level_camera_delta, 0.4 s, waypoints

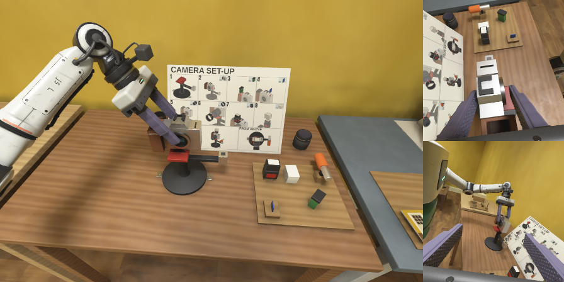R 332 187 102, -89 17 41, 38 -20 90, 120. L -93 353 408, 54 84 -4, -7 0 -100, 61. Base. Head 3 44. Camera 558, 0 69 72, 100 0 0

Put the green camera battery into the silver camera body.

R559604543472534483435 L432421507504453495500 B500500500 E500500
